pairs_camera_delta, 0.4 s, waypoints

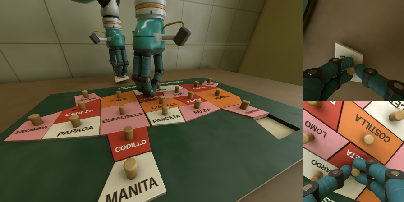R -2 -32 271, 0 88 47, -56 39 -73, 2, tips 0 -11 145, 12 7 146, -12 9 146. L -136 -122 426, 0 88 47, -73 -32 61, 1, tips 0 10 146, 12 -8 148, -12 -8 147. Base. Head 0 28. Camera 133, 0 -88 -47

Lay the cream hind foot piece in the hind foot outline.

R: position x=+0 y=+0 z=+0 grip=+19 thumb thumb_x=+0 thumb_y=-8 thumb_z=+0 index index_x=+0 index_y=+11 index_z=+0 middle middle_x=+0 middle_y=+9 middle_z=+0 | L: position x=+1 y=-31 z=-17 rotation rx=-0.1 ry=+0.0 rz=+0.0 grip=-1 thumb thumb_x=+0 thumb_y=-5 thumb_z=-1 index index_x=+0 index_y=+4 index_z=-1 middle middle_x=+0 middle_y=+4 middle_z=-1
